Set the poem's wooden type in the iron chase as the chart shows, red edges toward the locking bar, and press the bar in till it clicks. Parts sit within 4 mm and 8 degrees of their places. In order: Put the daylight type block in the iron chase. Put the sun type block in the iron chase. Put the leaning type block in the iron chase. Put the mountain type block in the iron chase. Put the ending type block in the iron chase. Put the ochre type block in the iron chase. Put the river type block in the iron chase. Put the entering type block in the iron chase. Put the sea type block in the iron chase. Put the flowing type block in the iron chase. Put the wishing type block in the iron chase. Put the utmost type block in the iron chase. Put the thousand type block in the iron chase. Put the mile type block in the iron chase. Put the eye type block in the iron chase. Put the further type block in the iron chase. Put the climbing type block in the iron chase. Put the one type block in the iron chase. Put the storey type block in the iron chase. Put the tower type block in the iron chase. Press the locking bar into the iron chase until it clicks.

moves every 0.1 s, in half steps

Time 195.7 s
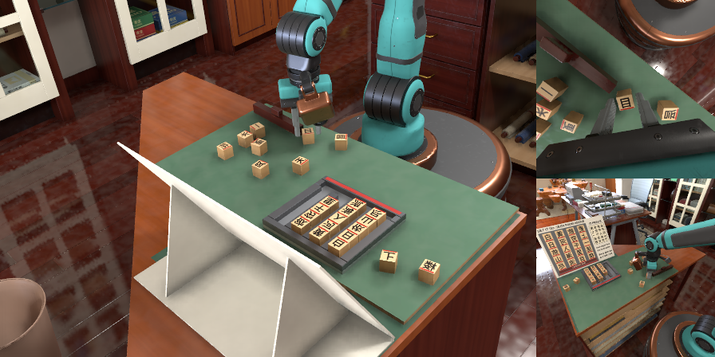C536 R506673532500600501600499506036

hold
hold
R502498502500500500464
hold
hold
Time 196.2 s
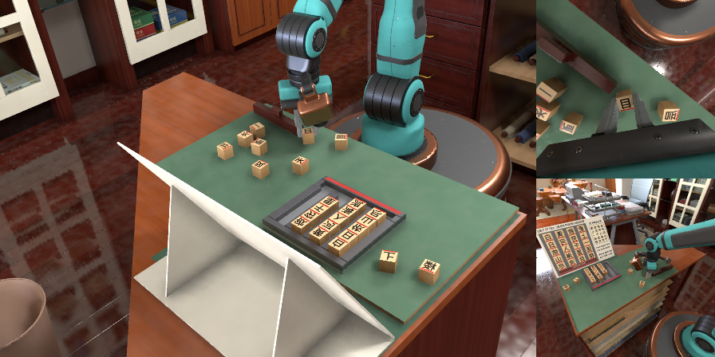C536 R506673532500600501600500506025

hold
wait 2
R500486500
R502472500
R502452500
R502438500500498502500
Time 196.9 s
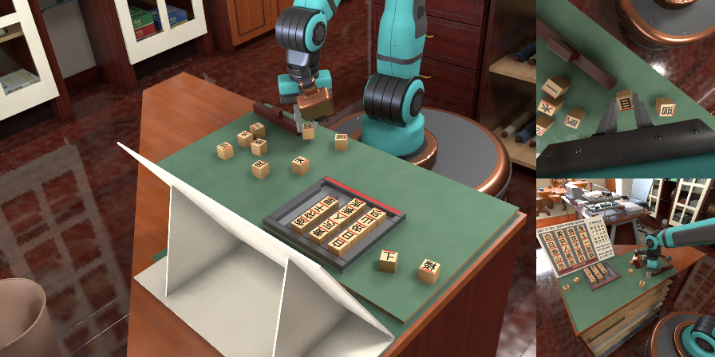C536 R506669532500600501600500506025

R504436490500488500500
R506442477500474500500
R510458451500448500500
R513472427500424500500
R518486410500404500500
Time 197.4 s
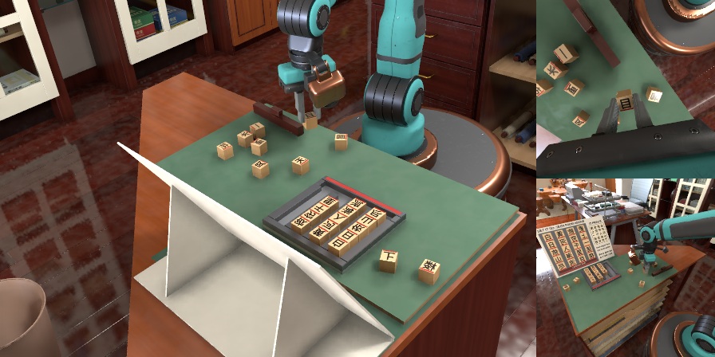C536 R508659524500600501593500536025

R519492402500398500500
R522498400498396498500
R520498400498396498500
R519498402498396498500
R519498402500394500500
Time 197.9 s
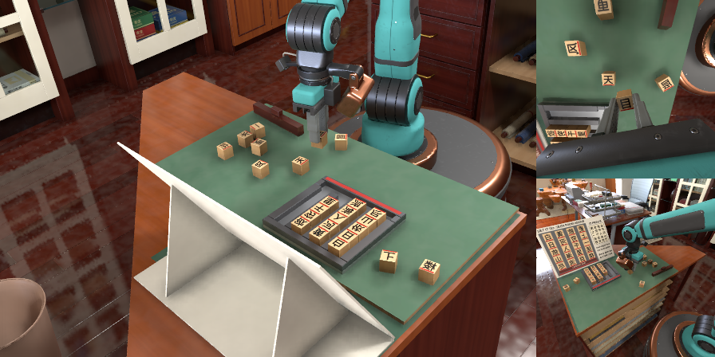C536 R511659503500600501545500589025

R521498402500394500500
R521498402500394500500
R521498402498396500500
R519498402498396500500
R519502402498396500500
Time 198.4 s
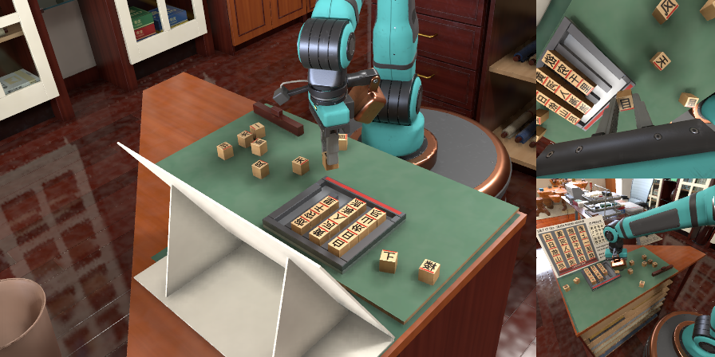C536 R516659483500600500472500596025

R519508406500400500500
R516512424500418500500
R513514445500440500500
R507510471498466500500
R504506488
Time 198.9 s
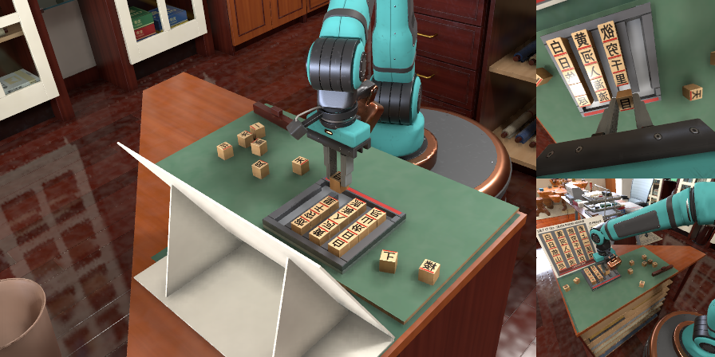C536 R518662469500600500430500572025

hold
hold
hold
R500510502
R500526502
R498538502
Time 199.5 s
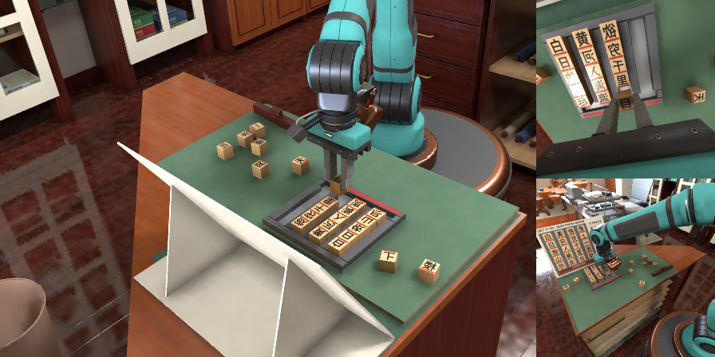C536 R518663469500600500430500571025

R498538502
R498532500
R498526500
R498518500
R500508502500500500514
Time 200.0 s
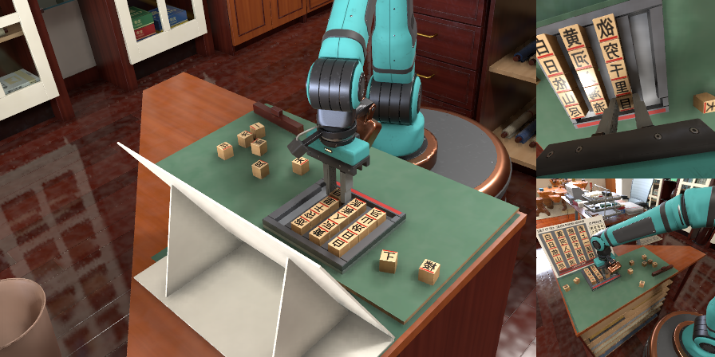C536 R518671469500600500430500571025

R500502502500500500511
hold
hold
hold
R502496502
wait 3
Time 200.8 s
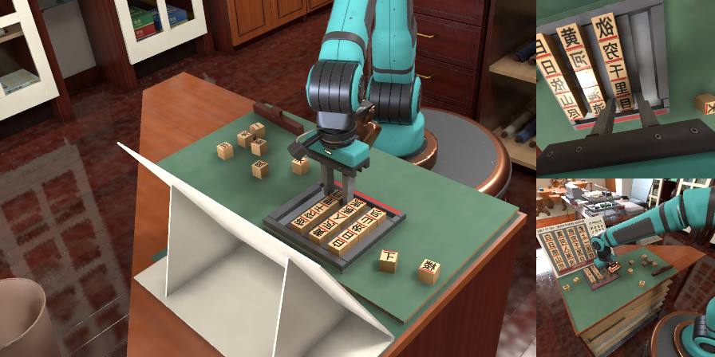C536 R518672469500600500430500571036

R500484502
R499472504500502500500
R492458515500510500500
R481454531502522498500
R458462562503544496500
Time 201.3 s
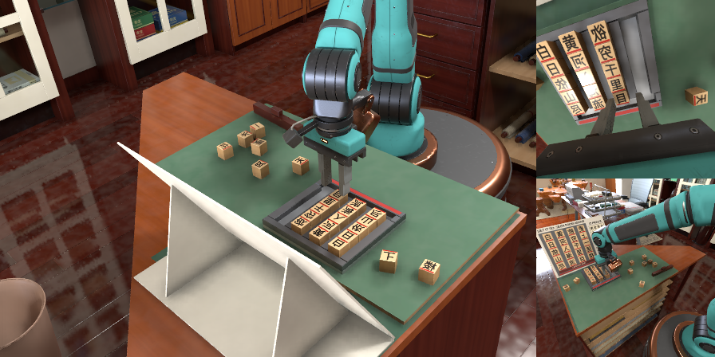C536 R516666471500600501435500576036

R437472591503566492500
R422486613504582490500
R419494621504588490500
R416496623504588490500
R418498623504588490500
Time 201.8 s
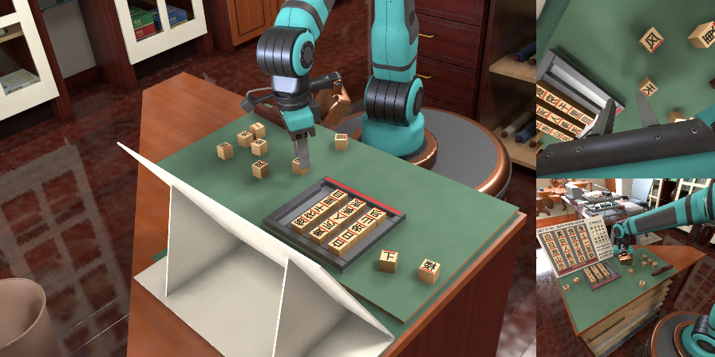C536 R500663493508600500486501599036

R416496623502588490500
R416498623500588490500
R416500623498588490500
R421506619498586490500
R434510597497570493500
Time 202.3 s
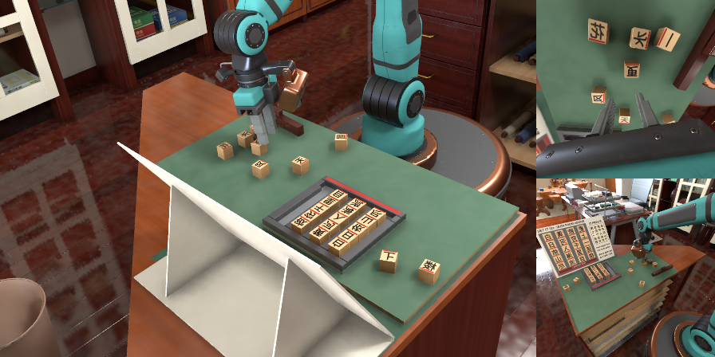C536 R483664518514599492547500589036

R455514570499550496500
R474512538500528500500
R489506519
hold
hold
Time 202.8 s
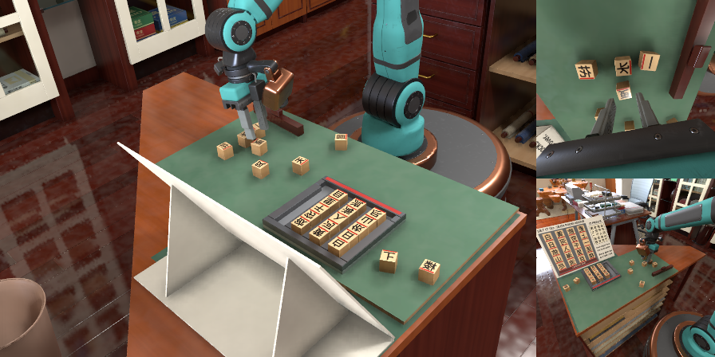C536 R479666525514599490561500579036

R500498500500500500500
hold
R500506500
R500522500
R500534500
R500536500
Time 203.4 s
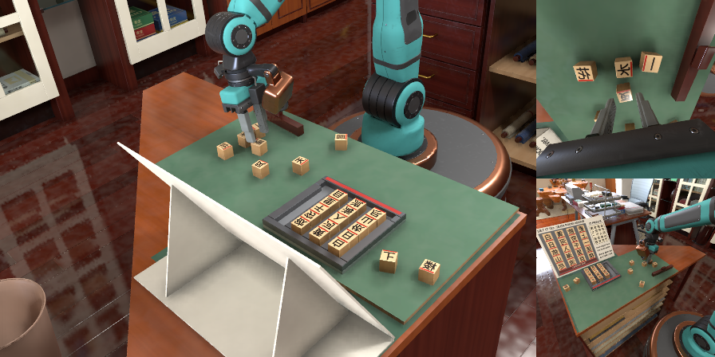C536 R478669524514599490561500579036

R500528500
R502518502
R502510502
hold
hold
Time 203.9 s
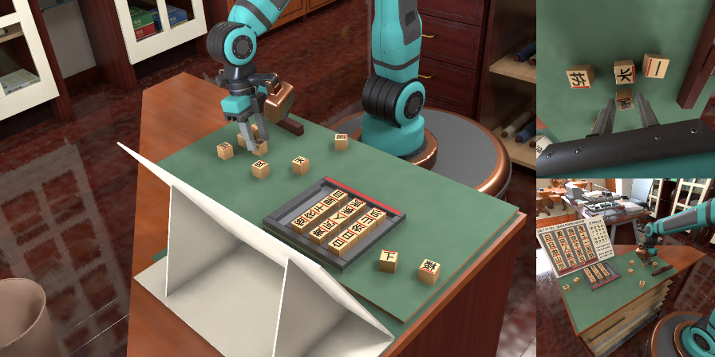C536 R478673524514599490561500579036

R500498500
R500498500500502500464
hold
hold
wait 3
R502486502
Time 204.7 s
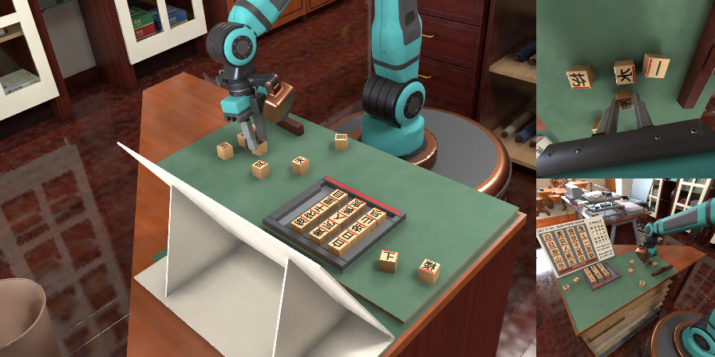C536 R478673524514599490562500579025

R502472502
R502450502
R502438498
R504434484500510500500
R507442465500526500500
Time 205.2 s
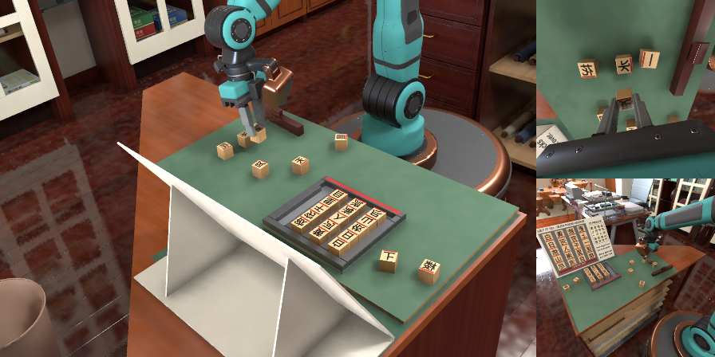C536 R478665524513599489562500578025

R515458429500552500500
R522472396498578500500
R528486373498596500500
R531492363498604500500
R532496359498606500500
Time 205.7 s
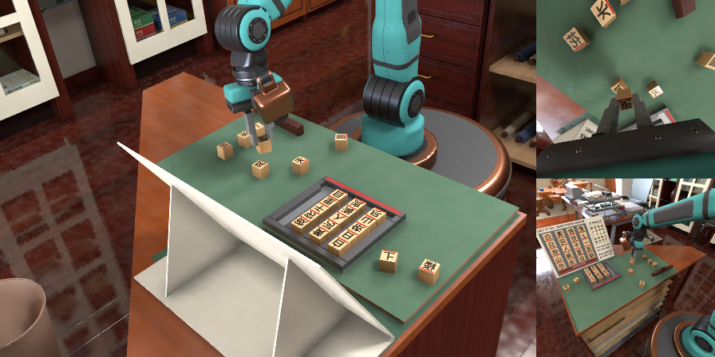C536 R483659501505599485596499530025

R530498359498606502500
R530498357498606502500
R530500359498604502500
R532502359498604502500
R531506363498602502500
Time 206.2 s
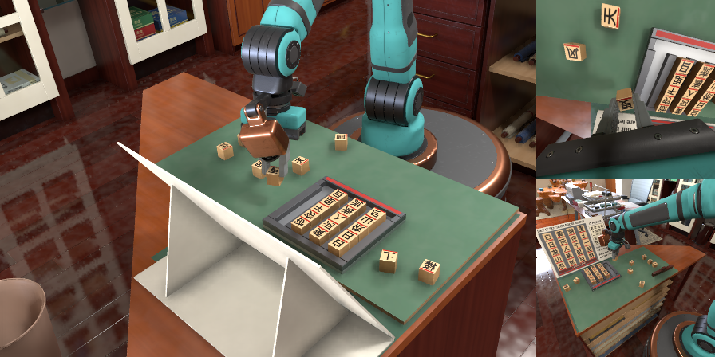C536 R489659472493599486590500457025

R525512389498584502500
R518516420498560500500
R510512459498534500500
R505506483
hold
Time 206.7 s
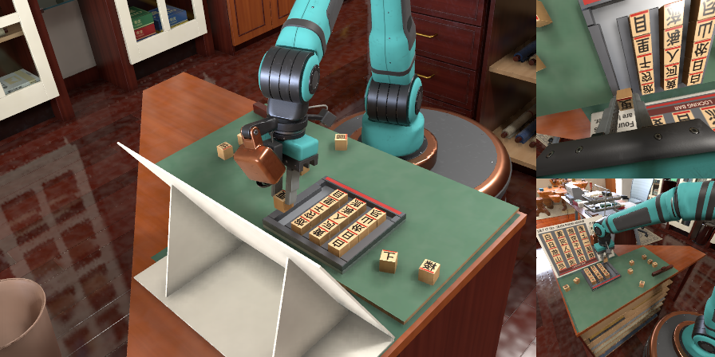C536 R492662459488599489570500429025

hold
hold
R500510502
R500526502
R498538502
R498540500
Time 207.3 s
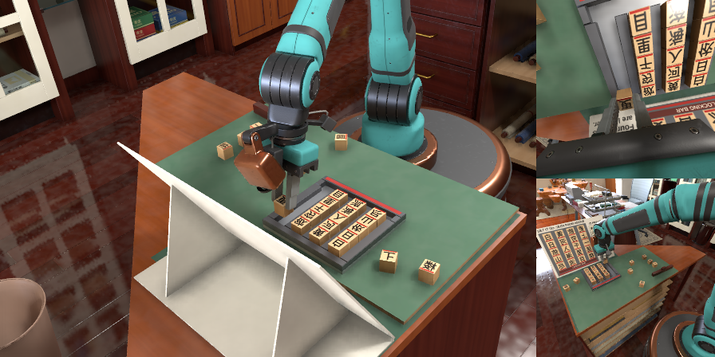C536 R492666459488599488570500429025

R498534500
R498526500
R498516500
R498508500498500500514
R500502500498500502511
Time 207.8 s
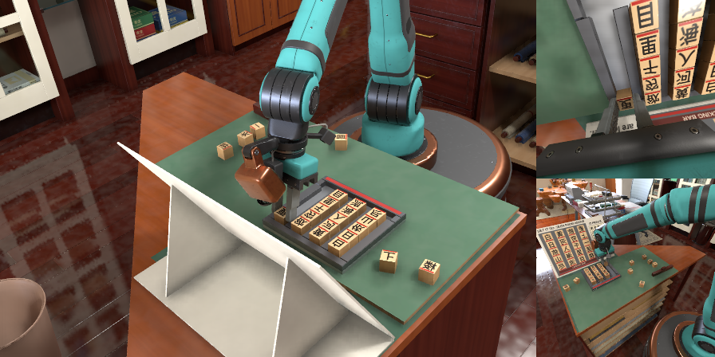C536 R491671458488599489570500429035

R500498502
hold
R500496502500500500500
R500498502
hold
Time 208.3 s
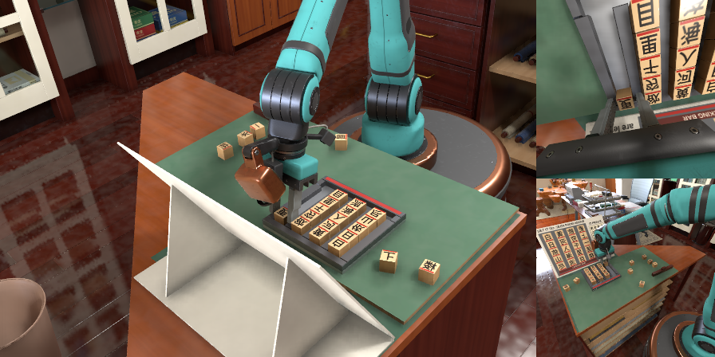C536 R491672458488599488570500429036

hold
hold
R502496502
hold
hold
R501496504
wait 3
R500484502
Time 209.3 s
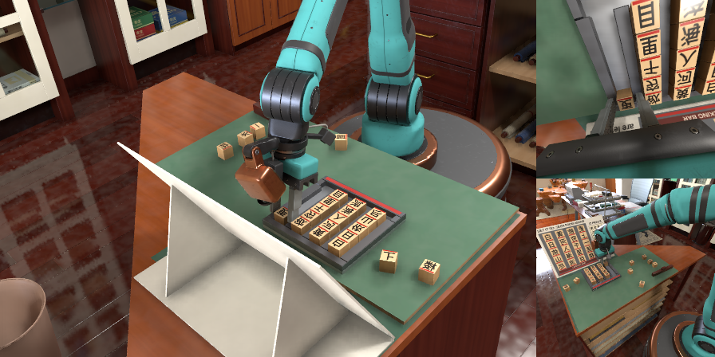C536 R491671458488599488570500429036

R502470500
R513456492500496498500
R529454482502492498500
R559464461505484495500
R586476442507474493500
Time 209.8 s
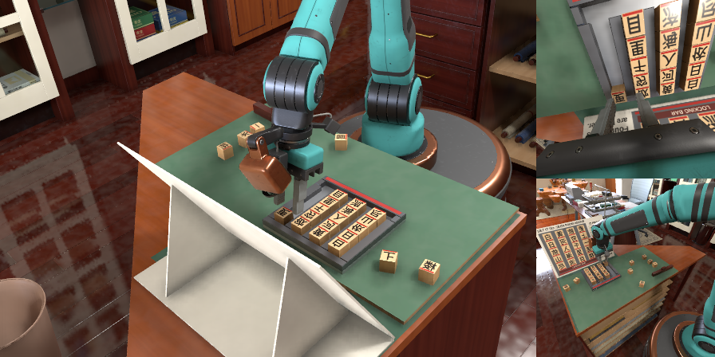C536 R495665456489599489573500431036

R604486427509468491500
R613494422509466491500
R614496420509466493500
R615498421511466494500
R615500421511466494500
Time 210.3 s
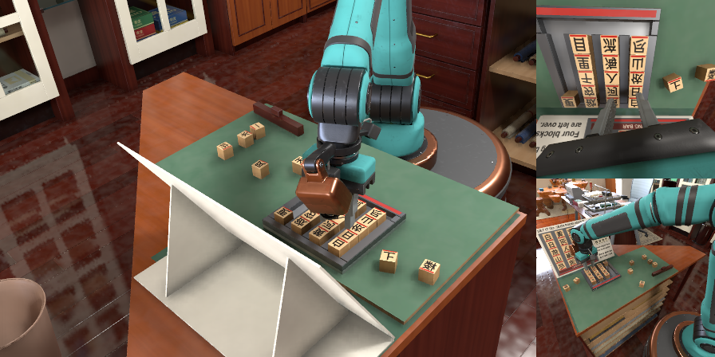C536 R517663440496600494586501450036

R613504424511466492500
R590510439509472493500
R565512457507480495500
R536510477
hold
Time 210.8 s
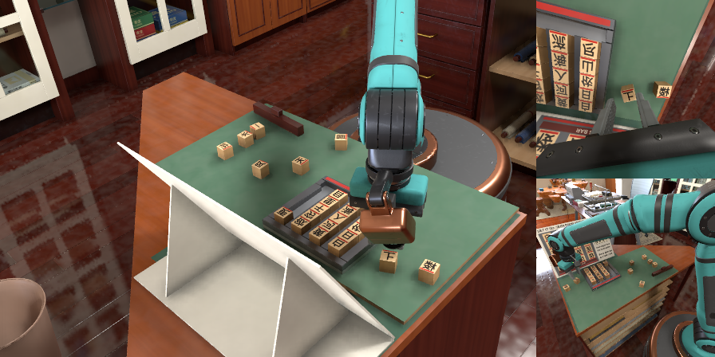C536 R534665428499600500594501466036

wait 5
R500498502
hold
hold
R498514502
R498528500500498500500
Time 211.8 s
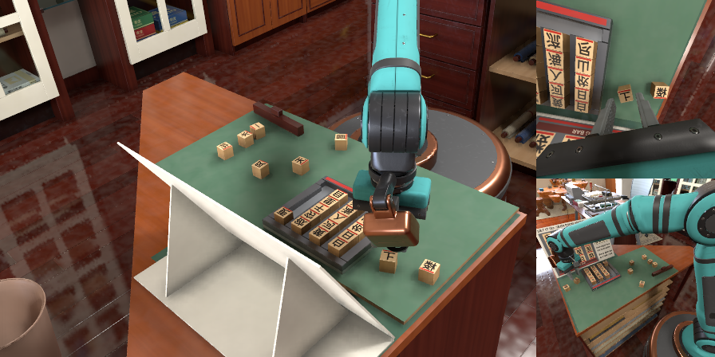C536 R535666427500600500594500467036

R498538500
R500536500
R500524502
R500512502
hold
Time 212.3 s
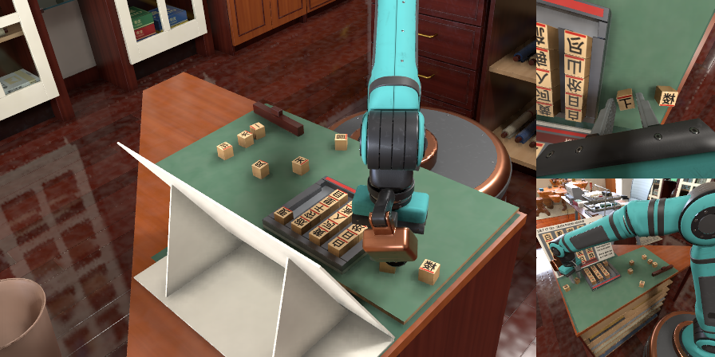C536 R534673427500600501595500467036

hold
R502498502498500500464
hold
hold
hold
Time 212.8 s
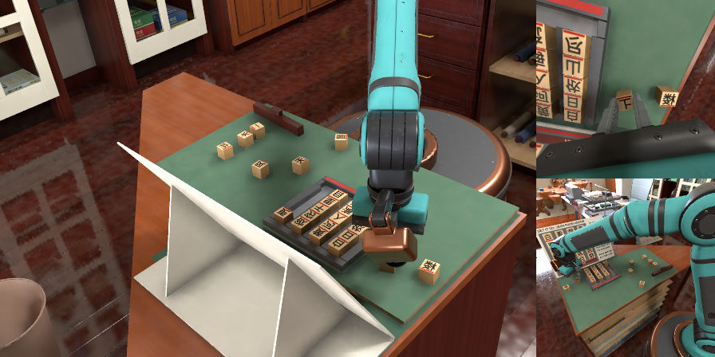C536 R534674427500600500595500467025

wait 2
R500484502
R500472502
R500450502
R499436504
R490432513500504500500
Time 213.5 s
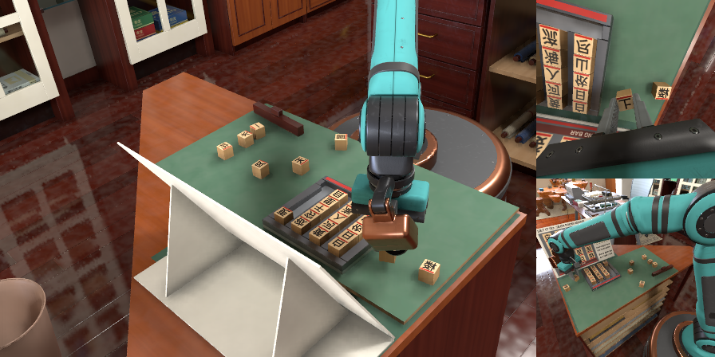C536 R534666427500600500595500467025

R478440527500508500500
R450458549500518500500
R428470572500526500500
R409484589500532500500
R402492596502534500500
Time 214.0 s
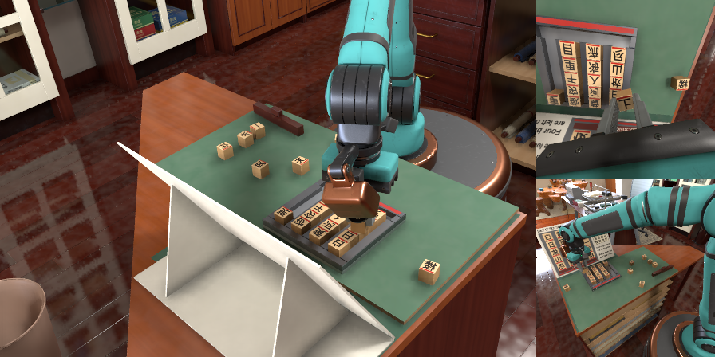C536 R522659439501600500588499453025

R400496598502534502500
R400498598502534502500
R402502598500534502500
R404504594500534502500
R423512577500528500500
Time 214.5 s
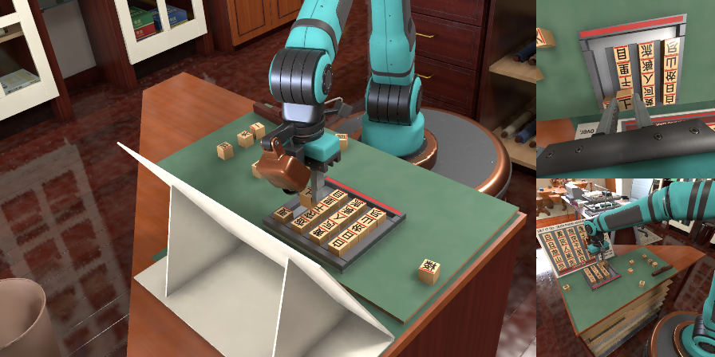C536 R502660458501600500575499433025

R445516556502520500500
R471512532
R485506516
hold
hold
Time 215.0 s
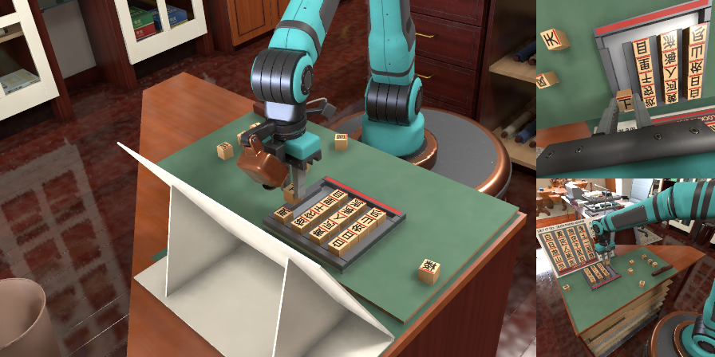C536 R496662463501600501570500429025

hold
hold
R500512500
R500526500
R500538500
R498540500
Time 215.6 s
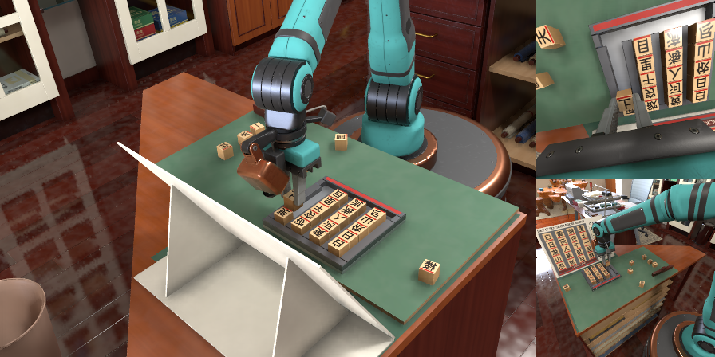C536 R496667463501600501570500429025

R498534500498502502500
R498526500
R498516500
R498508500500500500515
R500502502500500500511
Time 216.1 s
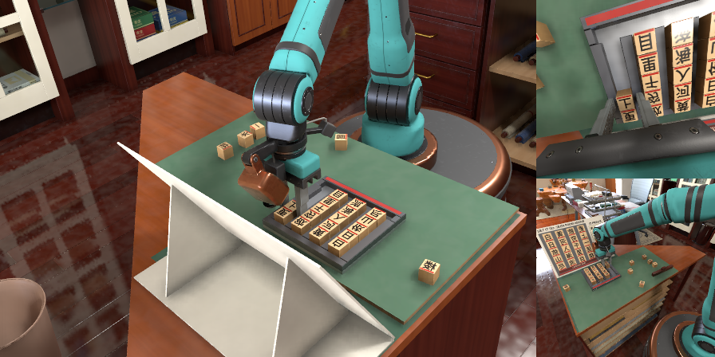C536 R496672463500600500570500428038

hold
hold
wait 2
R500486502
R499472504
R497458518
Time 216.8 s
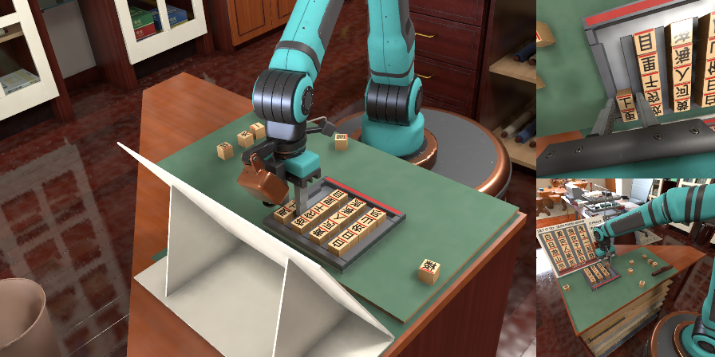C536 R496670463500600500570500428036

R492454537500502500500
R484460574500504500500
R475470609500508500500
R471484635500508500500
R467492647500510500500
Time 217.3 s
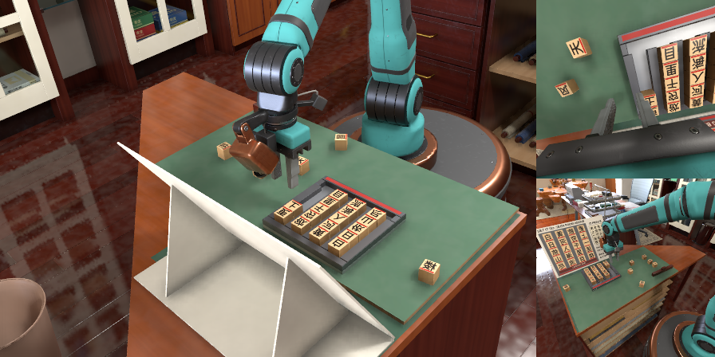C536 R492664478500600500567500426036

R467496649500510500500
R467498649500510500500
R467498649502510500500
R467498649502510500500
R467498649502510500500
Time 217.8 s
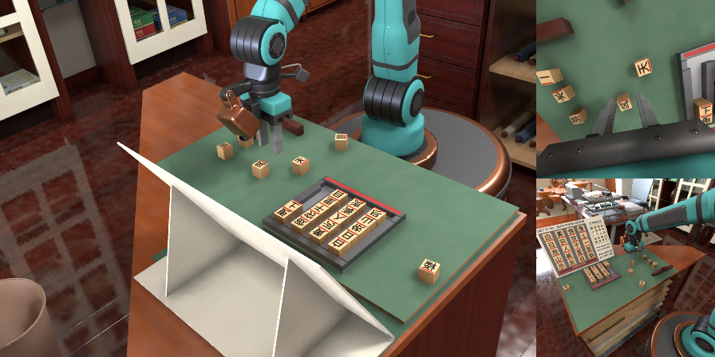C536 R485663508501600500562499421036

R467498649502508500500
R467502649502508502500
R468504643502508502500
R474510617502508502500
R483514586
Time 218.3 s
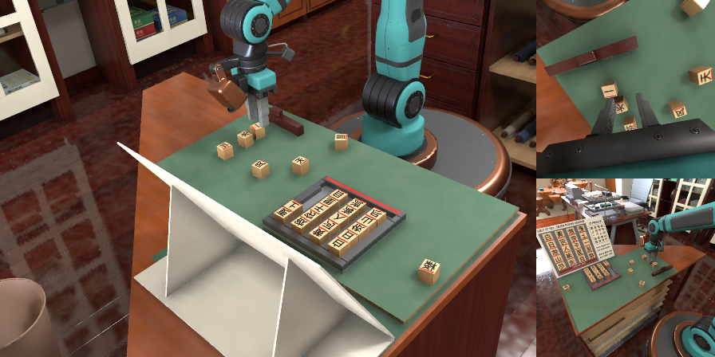C536 R479664534500600499557499418036

R490512549
hold
hold
hold
hold
hold
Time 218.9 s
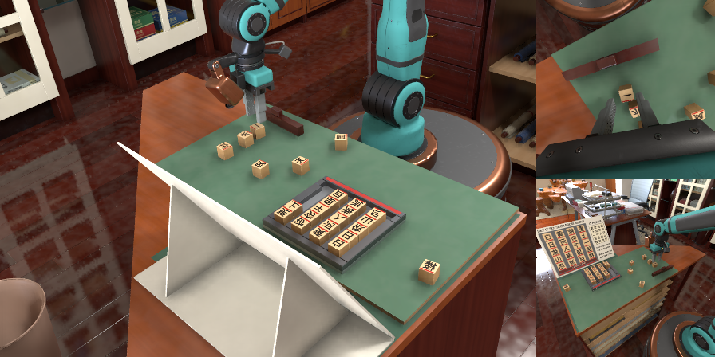C536 R477666542500600500556500417036

hold
R502498498
hold
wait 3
R500514500500502500500
R500530500
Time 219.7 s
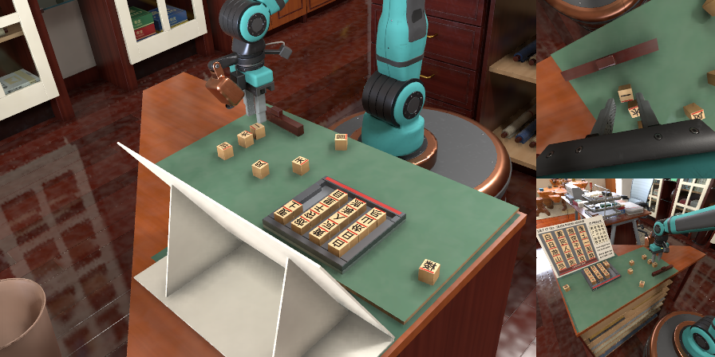C536 R477666542500600500556500417036

R500540500
R500536500
R502524500
R502514500
hold
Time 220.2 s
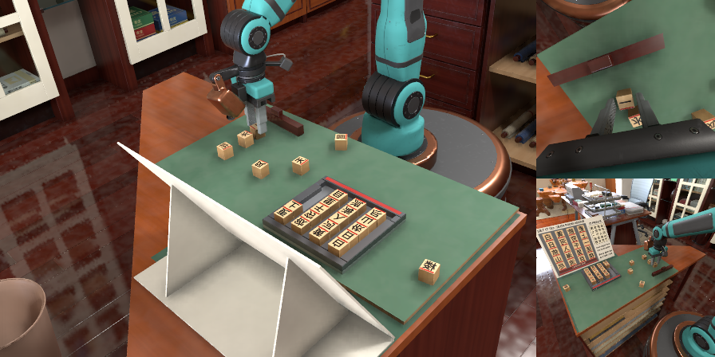C536 R477673542500600500555500417036

hold
hold
R500498502500500500464
hold
hold
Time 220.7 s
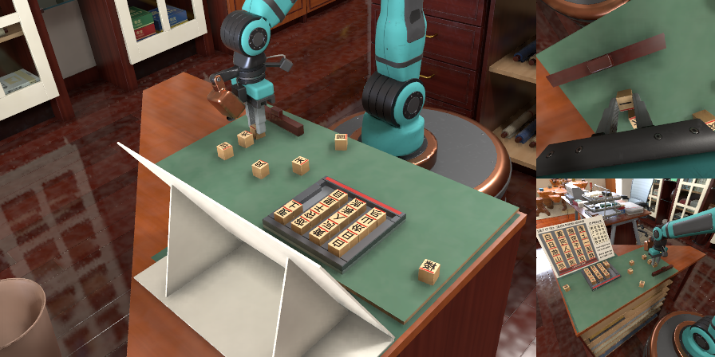C536 R477673542500600500555500417025

R502498500
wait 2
R502486500
R500472500
R500442500
R502422500500498500500
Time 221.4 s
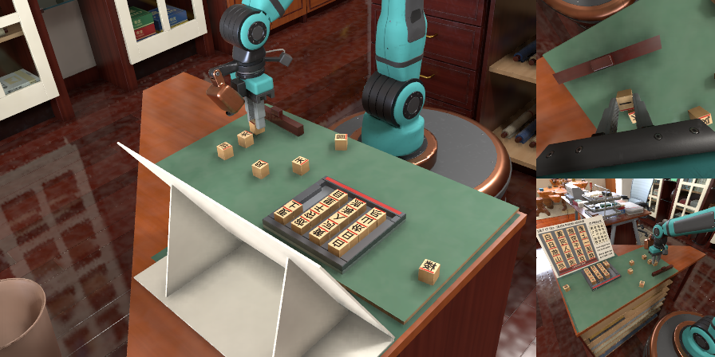C536 R477668542500600500555500417025

R503422492500488500500
R509442481500474500500
R515468458500446500500
R522486439500420500500
R526494423500400500500
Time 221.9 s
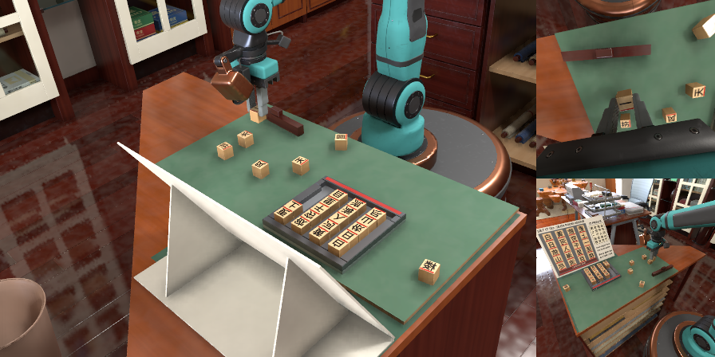C536 R479659535500600501579501438025

R527498417500392498500
R529498415498390498500
R529498415498390498500
R529498415498390500500
R529500417498390500500
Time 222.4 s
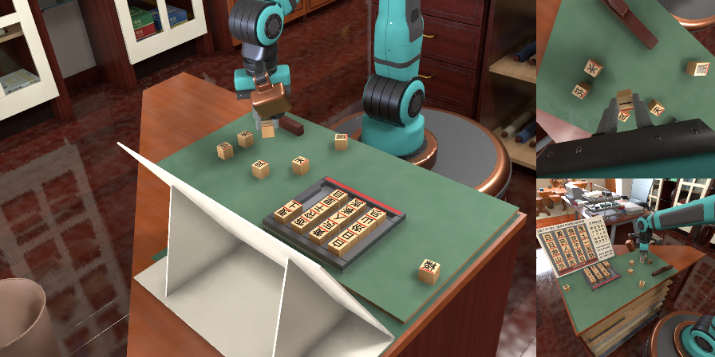C536 R485659517500600501599500512025

R527498417498390500500
R527498417500390498500
R527498415500390498500
R529498415500392500500
R529498417498392500500
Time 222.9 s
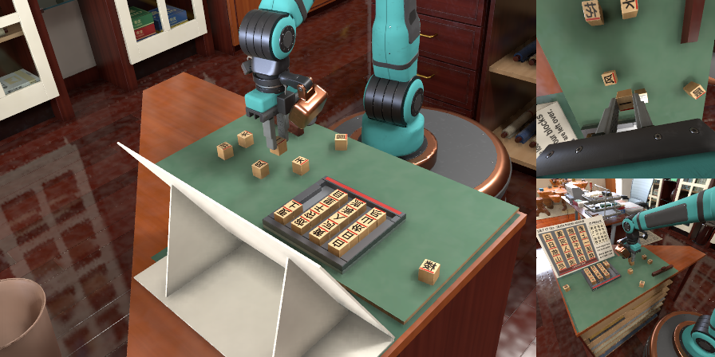C536 R491659500500600501562500578025

R529498417498392500500
R529498417500390498500
R527498415500390500500
R529498417500390500500
R529498417498390500500
